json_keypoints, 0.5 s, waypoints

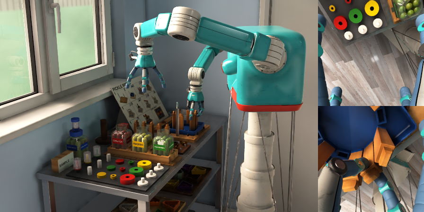R 262 -358 111, 2 -1 -100, -93 36 -2, 11, tips 0 -12 123, 76 0 121, 0 12 122, -76 0 122. L 479 104 369, 0 0 -100, 0 -100 0, 126, tips 0 73 123, 73 0 123, 0 -73 123, -73 0 123. Base. Camera 346 1711 732, 5 -96 -27, -100 -5 -1
{"right": {"points": [259.7, -356.1, 231.0, 276.2, -363.4, 111.3, 246.9, -352.3, 110.7], "thumb": [0.0, -12.3, 122.9], "index": [75.6, 0.0, 121.4], "middle": [0.0, 12.4, 122.5], "ring": [-75.7, 0.0, 121.9]}, "left": {"points": [479.2, 104.5, 489.2, 479.0, 31.4, 369.2, 479.0, 177.5, 369.2], "thumb": [0.0, 72.7, 123.1], "index": [72.8, 0.0, 123.1], "middle": [0.0, -72.8, 123.1], "ring": [-72.8, 0.0, 123.1]}, "base": [0.0, 0.0, 0.000]}

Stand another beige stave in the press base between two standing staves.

{"right": {"points": [259.6, -356.3, 230.8, 281.2, -365.6, 111.2, 241.6, -350.5, 110.4], "thumb": [0.0, -18.0, 123.2], "index": [79.6, 0.0, 119.4], "middle": [0.0, 18.1, 122.8], "ring": [-79.7, 0.0, 119.9]}, "left": {"points": [479.0, 104.3, 489.2, 478.9, 31.3, 369.3, 478.9, 177.4, 369.2]}, "base": [0.0, 0.0, -0.001]}
